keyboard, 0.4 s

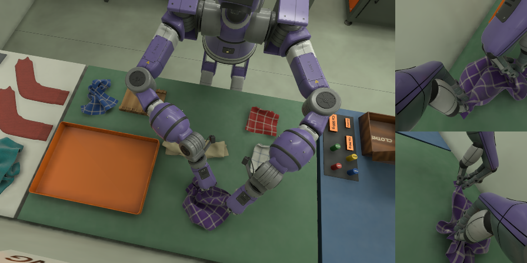R 54 904 153, -1 100 -1, 45 0 -89, 0, tips 14 42 125, 21 53 126, 4 47 125, -13 47 122. L 147 878 71, 0 100 -1, 72 0 69, 0, tips 15 -36 125, 22 -50 126, 4 -51 126, -13 -47 122. Base. Camera 971, 2 93 38, 100 -2 0

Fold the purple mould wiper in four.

R> a16 r19 w12 i1 q3 L> d9 r13 w5 q4
